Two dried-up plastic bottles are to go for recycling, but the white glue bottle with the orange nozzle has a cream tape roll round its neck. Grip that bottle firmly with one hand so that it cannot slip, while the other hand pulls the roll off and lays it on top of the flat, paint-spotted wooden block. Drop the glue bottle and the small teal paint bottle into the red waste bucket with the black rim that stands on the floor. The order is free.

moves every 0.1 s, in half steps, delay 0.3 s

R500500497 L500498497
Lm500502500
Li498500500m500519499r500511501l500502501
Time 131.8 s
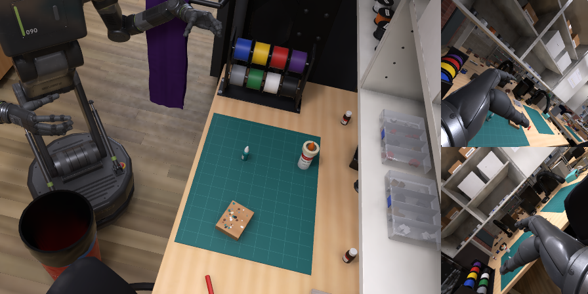C552 R406722448586504551551489415096t515488623i521606624m504606625r487607622l472604602e287760470 L504722552500503400404528501096t515512623i521394624m504394625r487393622l472396602e417771613

Li496500500m500544485r500542494l502524507
L501500499i495500500m502555462r502563467l506554496
Lm502541456r503551448l507561468
Li498500500m502518469l505539455
Ll501511465
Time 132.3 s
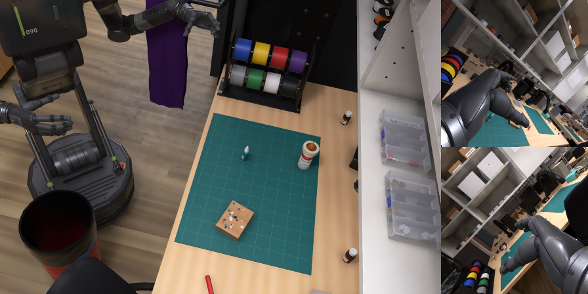C552 R406722448586504551551488415096t515488623i521606624m504606625r487607622l472604602e287760470 L504722552500503400404528500086t515512623i518395624m504428617r487423620l473411608e417771613

Lm500501494l500500486
Li500501500m500500495r500499495l500499494
R503500497t500505501i500495501m500495500r500495500l500497502 L509506487500494503500t500495501i500504501l501499496
R504502496499502499500 L523516472499486507500i500504501
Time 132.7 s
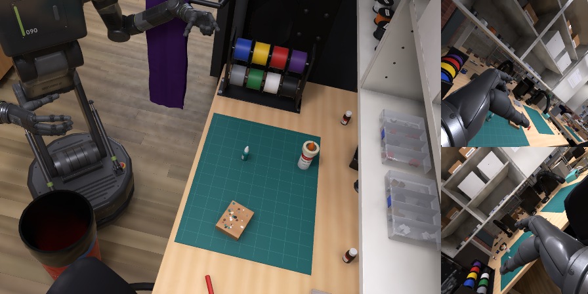C552 R406722448586504551551488415096t515488623i521606624m504606625r487607622l472604602e287760470 L504722552500503400404528500071t515512623i516395624m506457578r490461571l478462564e417771613

R504506493497504500500i500495501m500495500r500495500l500497502 L538524456498476509500t500495501i500505501
R505508491497506500500t500503501i500499500m500499500r500496500l500497502 L549530444496470513500t500496501i500506501
R507508490496508499500t500510502i500495501m500498500 L554532438495466514500t500491502i500510502m500500498r500500498l500500499e510530422
R508508491496508499500t500502500i500498500m500497500 L559532440495464514500t500498500i499500500m500500501r499500500l500501500
